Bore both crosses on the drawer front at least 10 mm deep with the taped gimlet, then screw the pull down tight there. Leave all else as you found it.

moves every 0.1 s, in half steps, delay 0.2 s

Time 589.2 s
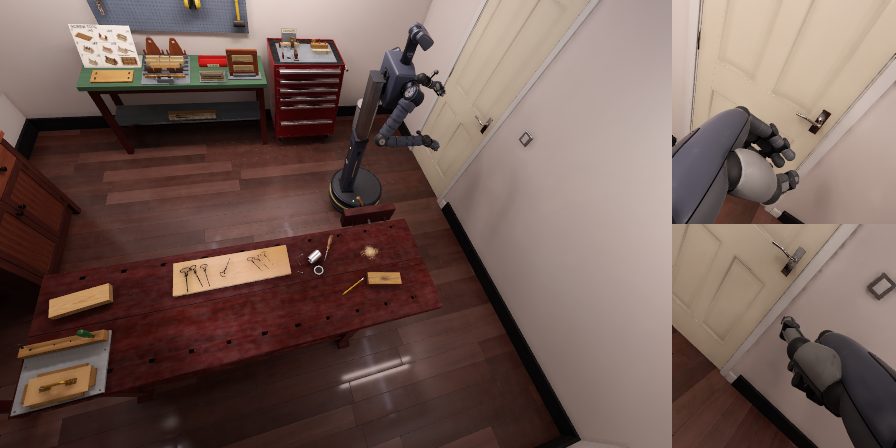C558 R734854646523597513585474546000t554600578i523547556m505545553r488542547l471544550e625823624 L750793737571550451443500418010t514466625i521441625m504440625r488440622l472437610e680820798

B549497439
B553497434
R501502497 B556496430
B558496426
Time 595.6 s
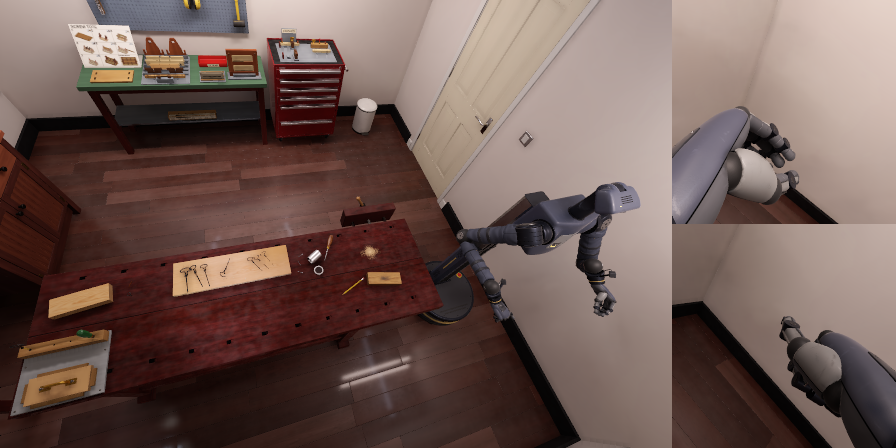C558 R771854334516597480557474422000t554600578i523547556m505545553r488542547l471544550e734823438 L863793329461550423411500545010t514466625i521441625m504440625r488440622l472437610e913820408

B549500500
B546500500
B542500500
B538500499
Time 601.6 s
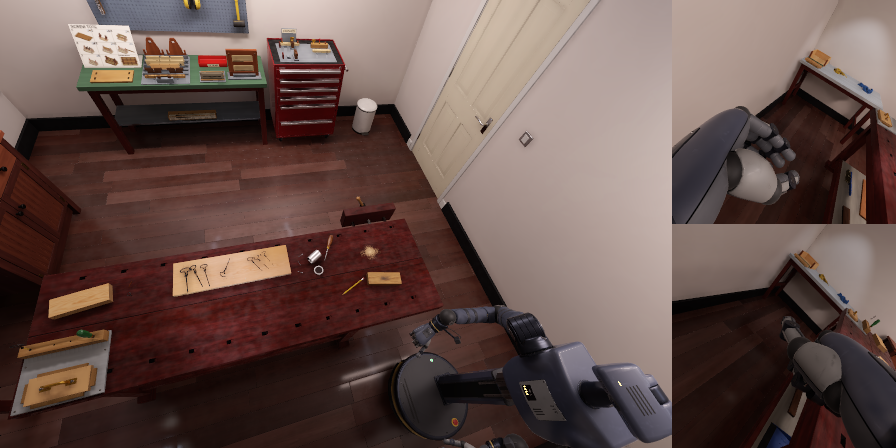C558 R647854301479597485420474446000t554600578i523547556m505545553r488542547l471544550e753823333 L638794210425550542549500587010t514466625i521441625m504440625r488440622l472437610e715820155

B504499498
B509499498
B513499500
B517499503
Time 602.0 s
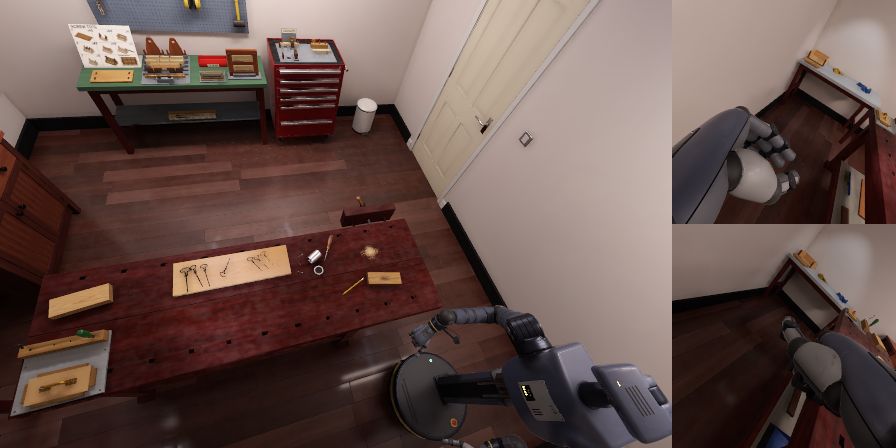C558 R646854301479597485420474447000t554600578i523547556m505545553r488542547l471544550e752823332 L637793210425550543549500587010t514466625i521441625m504440625r488440622l472437610e713820155

B521499505
B524499507
B527500509
B531500510
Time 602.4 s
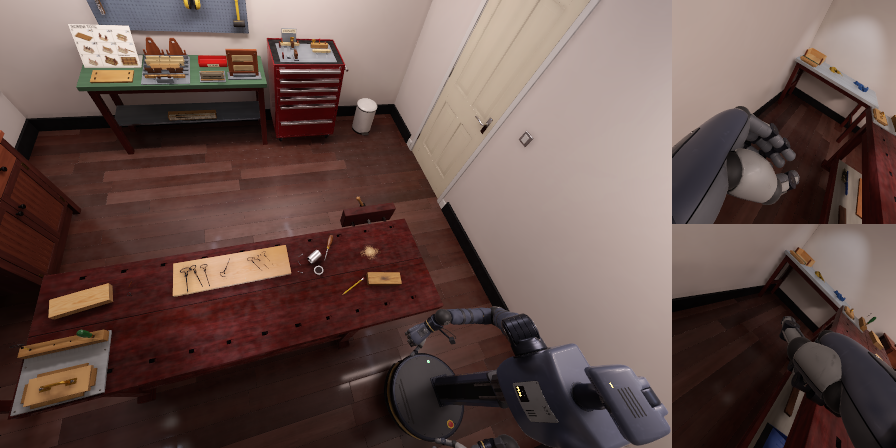C558 R640854301478597486419474448000t554600578i523547556m505545553r488542547l471544550e746823331 L629793210425550544551500586010t514466625i521441625m504440625r488440622l472437610e704820154

B535500510
B538501510
B541501510
B544501508
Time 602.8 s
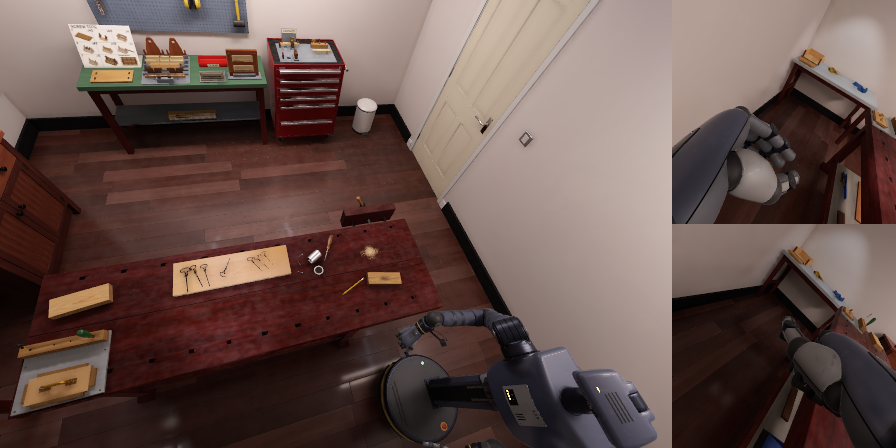C558 R627854298478597486419474448000t554600578i523547556m505545553r488542547l471544550e733823328 L617793207425550544551500586010t514466625i521441625m504440625r488440622l472437610e691820151

B548501506
B551502506
B553502506
B556502504
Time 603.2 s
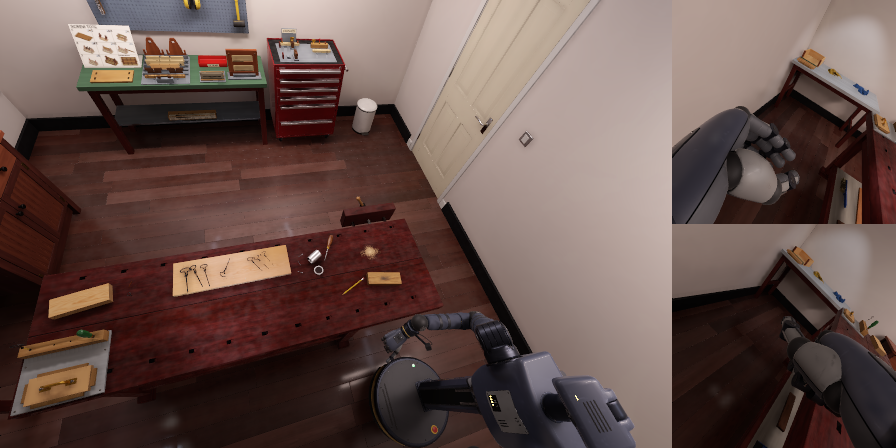C558 R608854293478597486419474447000t554600578i523547556m505545553r488542547l471544550e714823324 L599793202425550544550500586010t514466625i521441625m504440625r488440622l472437610e673820146

B559502501
B561502500
B563501499
B565501498
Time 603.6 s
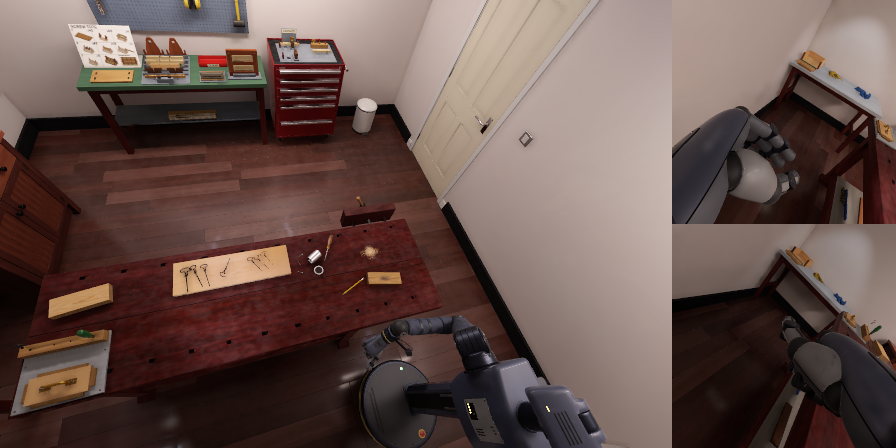C558 R584854287479597485420474447000t554600578i523547556m505545553r488542547l471544550e690823318 L575793195425550543549500587010t514466625i521441625m504440625r488440622l472437610e651820140

B567501499
B569501499
B570501498
B572501497
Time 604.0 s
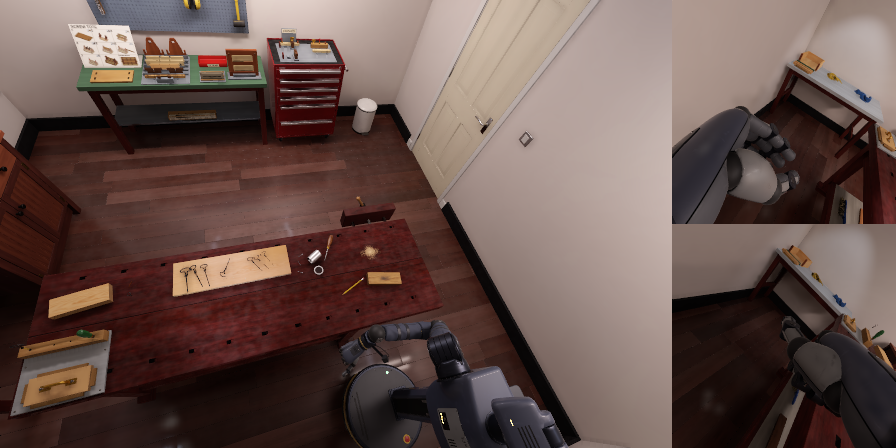C558 R557854280479597485420474446000t554600578i523547556m505545553r488542547l471544550e663823311 L548793188425550543549500587010t514466625i521441625m504440625r488440622l472437610e624820134

B573501497
B574501497
B575500498
B576500498
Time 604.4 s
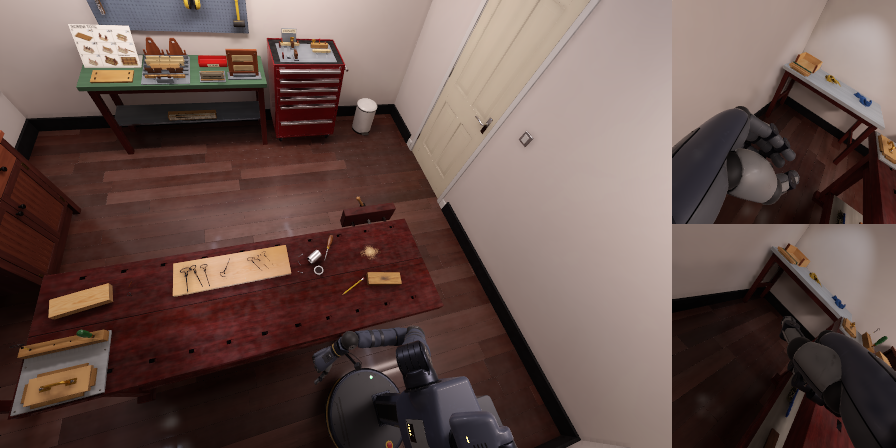C558 R526854272479597485420474446000t554600578i523547556m505545553r488542547l471544550e632823304 L518793181425550543549500587010t514466625i521441625m504440625r488440622l472437610e594820126

B576500499
B577501500
B577500500
B577500498
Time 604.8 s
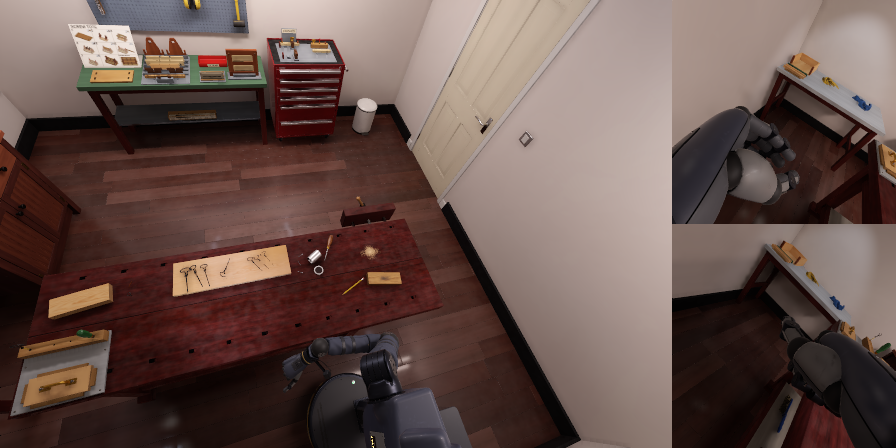C558 R495854265479597485419474447000t554600578i523547556m505545553r488542547l471544550e601823296 L486793173425550543549500587010t514466625i521441625m504440625r488440622l472437610e561820118

B576500499
B576500500
B575500500
B574500499
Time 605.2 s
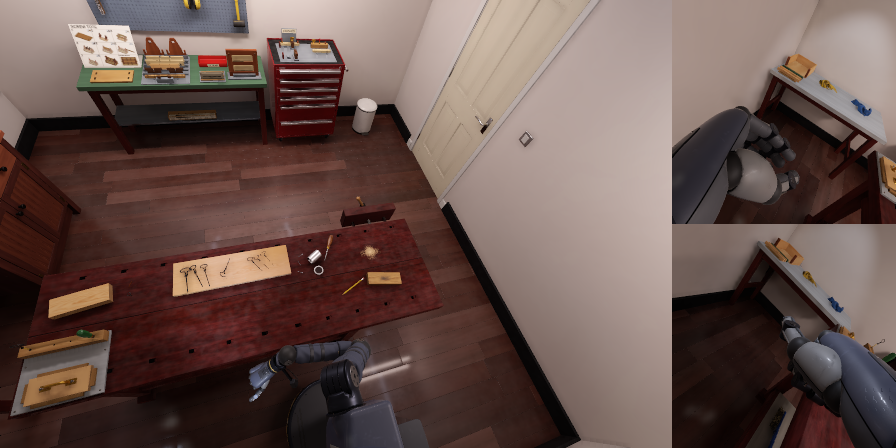C558 R462854257479597485419474447000t554600578i523547556m505545553r488542547l471544550e568823288 L453793165425550543550500587010t514466625i521441625m504440625r488440622l472437610e529820110

B573500500
B573500500
B571500500
B569500500
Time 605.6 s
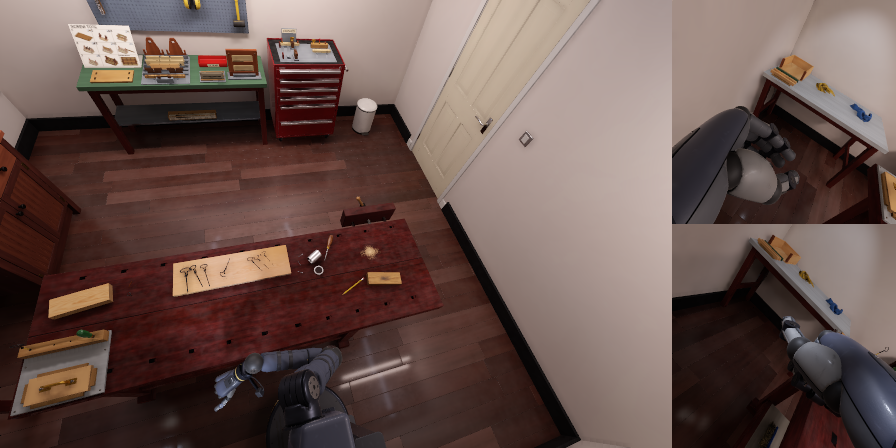C558 R431854249479597486419474447000t554600578i523547556m505545553r488542547l471544550e537823280 L422793158425550543550500587010t514466625i521441625m504440625r488440622l472437610e497820103

B568500500
B566500500
B564500500
B561500500
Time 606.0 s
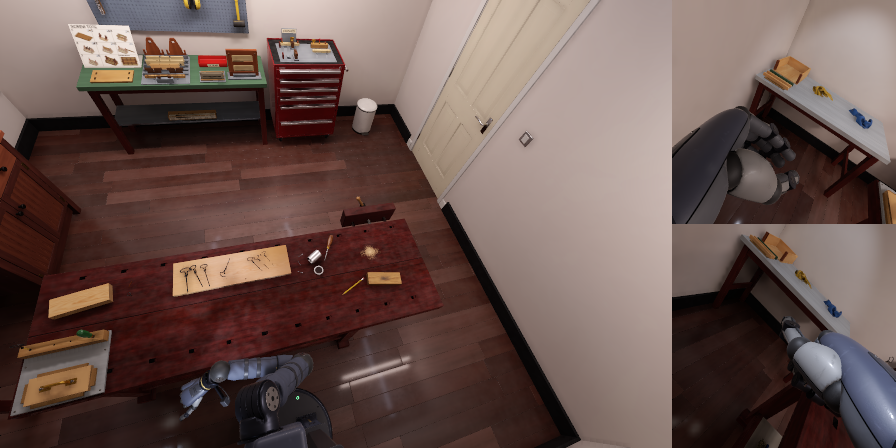C558 R401854242479597485419474447000t554600578i523547556m505545553r488542547l471544550e508823273 L392793150425550543550500587010t514466625i521441625m504440625r488440622l472437610e468820096

B559500500
B557500499
B554500499
B551500500
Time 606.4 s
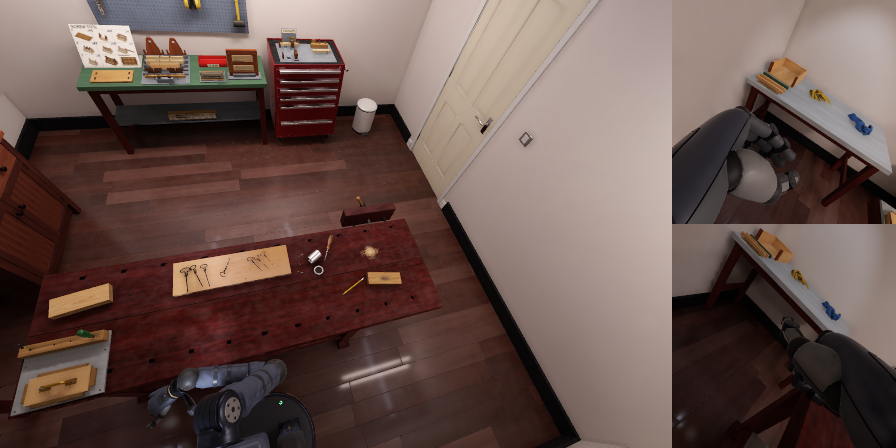C558 R375854236479597486419474447000t554600578i523547556m505545553r488542547l471544550e482823267 L366793144425550543550500587010t514466625i521441625m504440625r488440622l472437610e442820089

B548500500
B546500500
B542500500
B539500500
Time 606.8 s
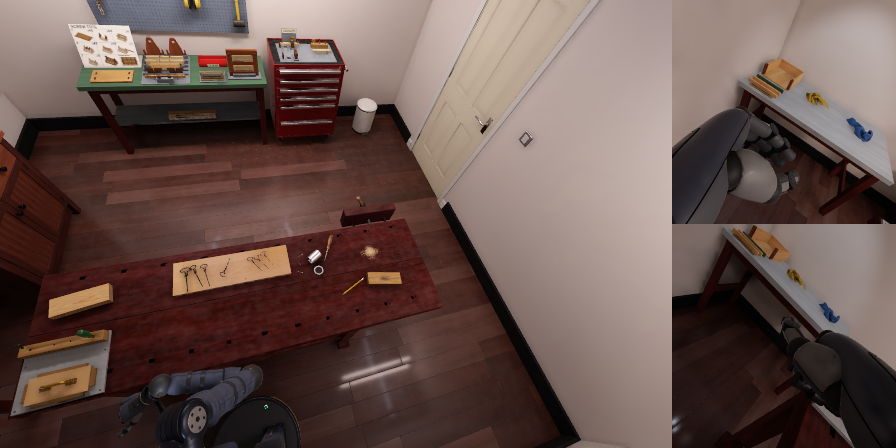C558 R353854230479597486419474447000t554600578i523547556m505545553r488542547l471544550e460823261 L344793139425550543550500587010t514466625i521441625m504440625r488440622l472437610e420820084

B536500500
B532500500
B528500500
B525500500
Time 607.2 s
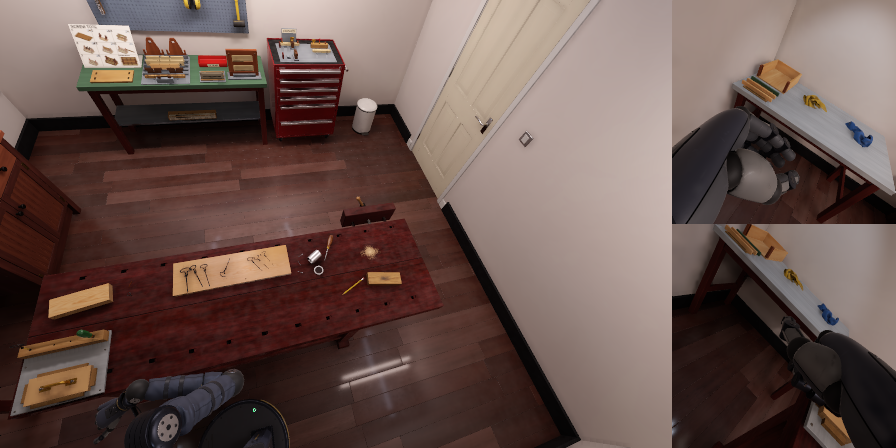C558 R336854226479597486419474447000t554600578i523547556m505545553r488542547l471544550e443823257 L327793135425550543550500587010t514466625i521441625m504440625r488440622l472437610e403820080

B522500500
B518500500
B514500500
B510500501
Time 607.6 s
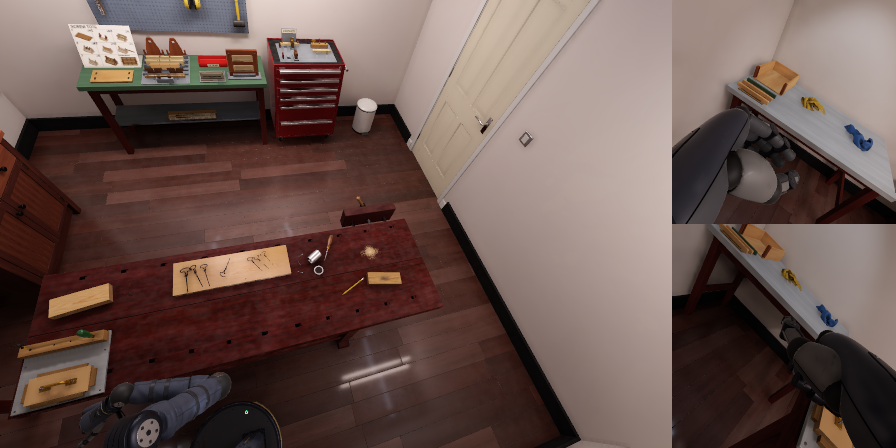C558 R326854224479597486419474447000t554600578i523547556m505545553r488542547l471544550e432823255 L317793132425550543550500587010t514466625i521441625m504440625r488440622l472437610e392820077

B506500501
hold
hold
hold
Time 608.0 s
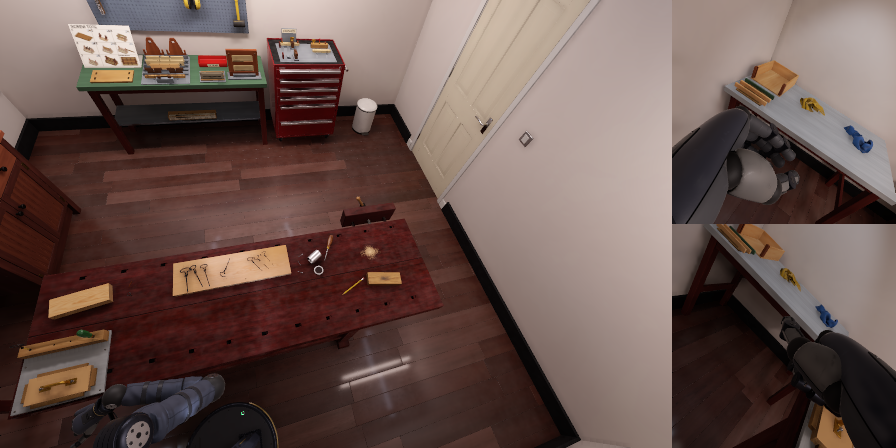C558 R321854223479597486419474447000t554600578i523547556m505545553r488542547l471544550e428823254 L312793131425550543550500587010t514466625i521441625m504440625r488440622l472437610e387820076

hold
hold
hold
B504500500
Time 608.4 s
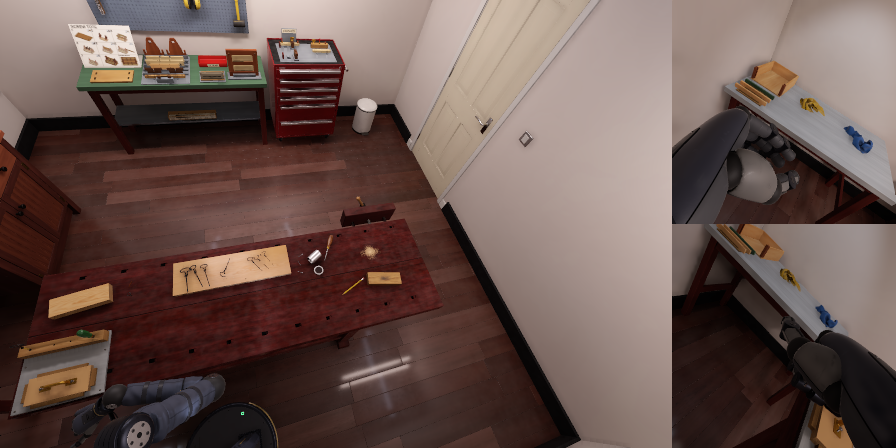C558 R321854223479597486419474447000t554600578i523547556m505545553r488542547l471544550e428823254 L312793131425550543550500587010t514466625i521441625m504440625r488440622l472437610e388820076

B511500500
B519500499
B527500499
B535500499
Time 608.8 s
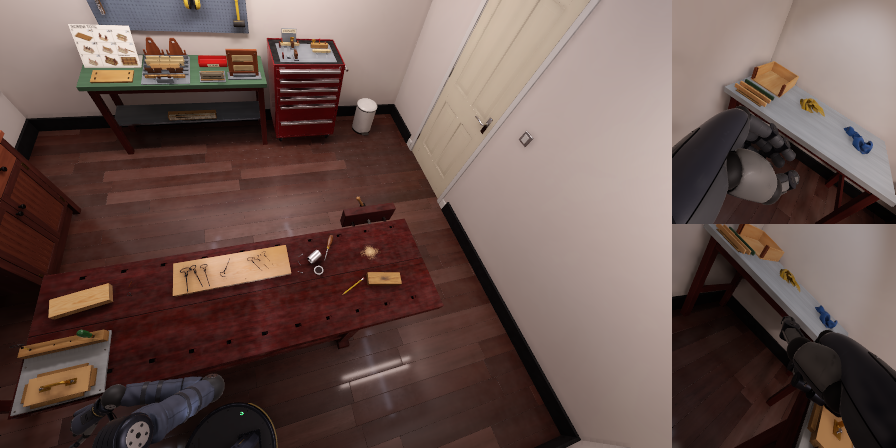C558 R320854222478597485419474447000t554600578i523547556m505545553r488542547l471544550e426823253 L311793131425550543550500587010t514466625i521441625m504440625r488440622l472437610e386820076

B543500499
B549500499
B555500499
B559500500
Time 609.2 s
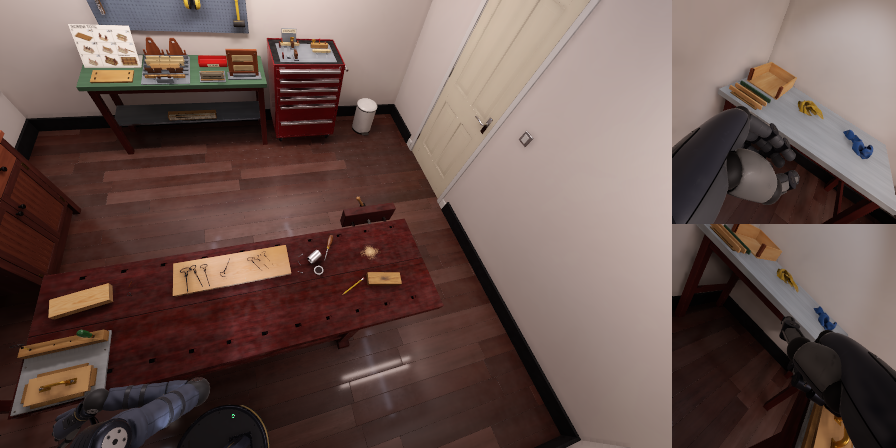C558 R306854219478597485419474447000t554600578i523547556m505545553r488542547l471544550e412823250 L297793127425550543550500587010t514466625i521441625m504440625r488440622l472437610e372820072

B564500500
B567500500
B570500500
B571500500
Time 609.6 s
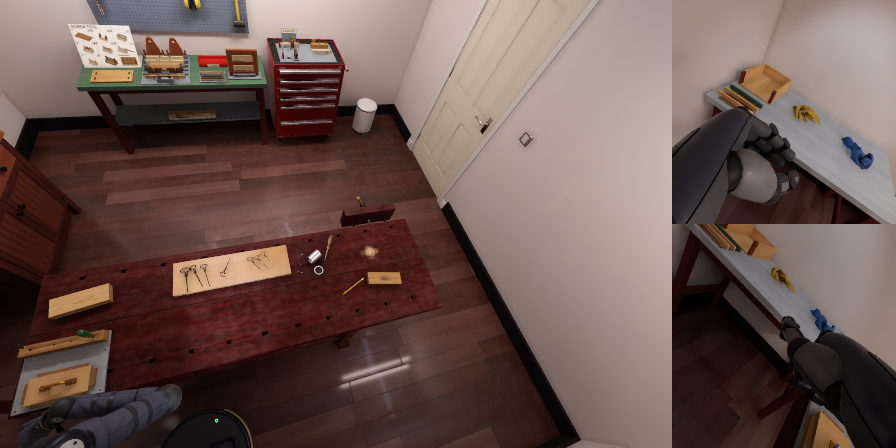C558 R281854213478597485419474447000t554600578i523547556m505545553r488542547l471544550e387823244 L272793121425550543550500587010t514466625i521441625m504440625r488440622l472437610e347820066

B571500500
B570500500
B568500500
B566500500
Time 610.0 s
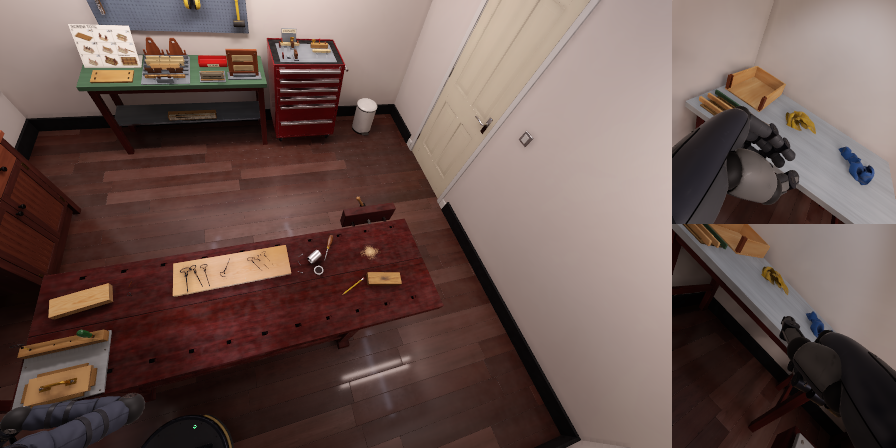C558 R251854206479597486419474447000t554600578i523547556m505545553r488542547l471544550e357823237 L242793114425550543550500587010t514466625i521441625m504440625r488440622l472437610e317820059

B563500500
B558500500
B552500500
B546500500
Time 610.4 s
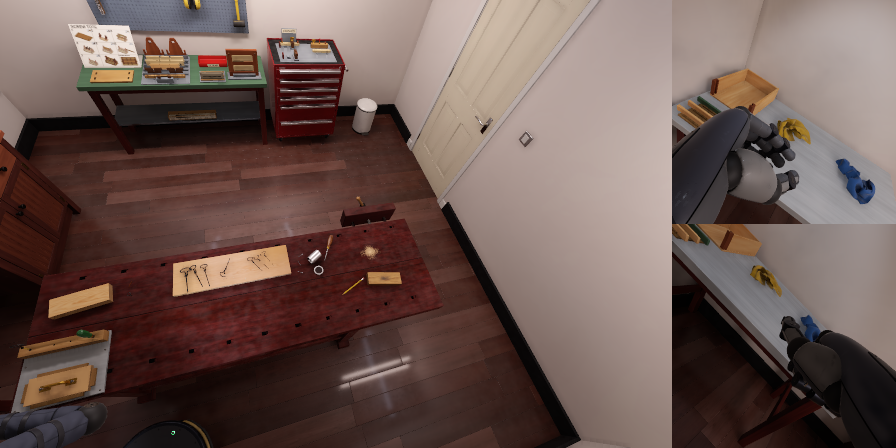C558 R223854199479597486419474447000t554600578i523547556m505545553r488542547l471544550e329823230 L214793107425550543550500587010t514466625i521441625m504440625r488440622l472437610e289820052

B539500500
B532500500
B524500500
B516500500
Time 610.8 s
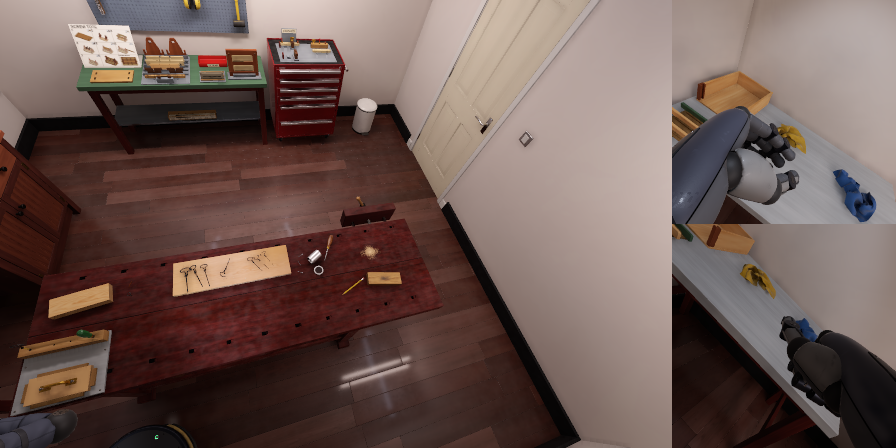C558 R203854194479597486419474447000t554600578i523547556m505545553r488542547l471544550e309823225 L193794103425550543550500587010t514466625i521441625m504440625r488440622l472437610e269820048

B508500500
B502500498
B500500493
B500500486
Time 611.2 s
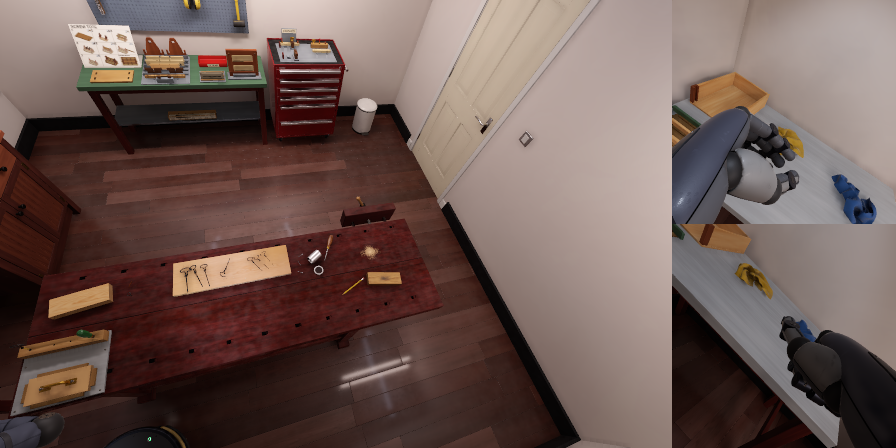C558 R195854192479597486419474447000t554600578i523547556m505545553r488542547l471544550e302823223 L186794101425550543550500587010t514466625i521441625m504440625r488440622l472437610e262820046

B501500478
B501500471
B502500464
R501500502 L499500503 B502500458
